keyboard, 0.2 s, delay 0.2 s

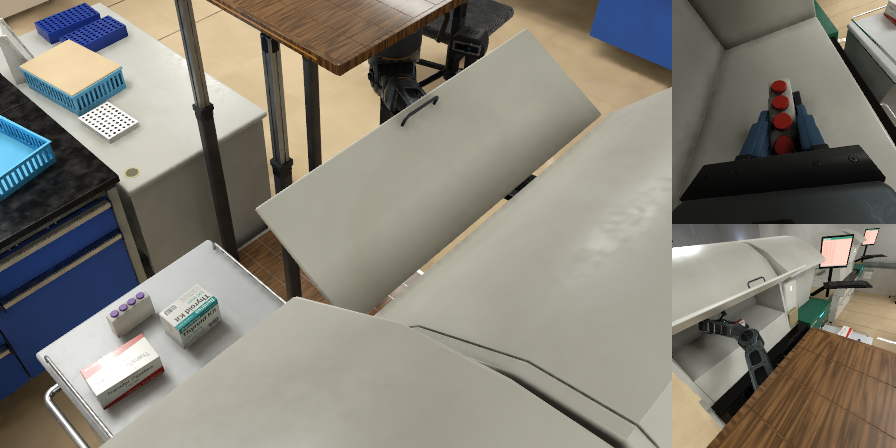R 385 1201 910, -57 50 -65, -70 12 70, 36. Camera 1492, -1 73 69, 100 1 0

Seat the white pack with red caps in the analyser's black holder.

> d1 f4 s2 i1 j1 x35
